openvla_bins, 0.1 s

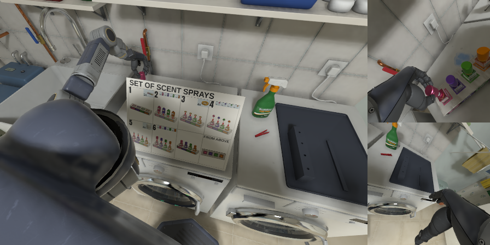R 462 295 299, 0 62 79, 63 -61 48, 96, tips 15 -12 123, 21 106 124, 4 106 125, -13 107 122, -28 104 102. L -207 -239 787, 0 62 79, -61 62 -49, 20, tips 14 -30 124, 23 -64 125, 5 -65 125, -10 -43 56, -22 -42 51. Base. Head 39 52. Camera 621, 0 -62 -79

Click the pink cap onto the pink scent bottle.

128 128 128 128 128 128 255 128 128 128 128 128 128 128 128 128 128 128 128 128 128 128 128 130 130 128 128 128 13 128 128 128 128 128 128 128 128 128 128 128 128 128 128 128 128 128 128 128 128
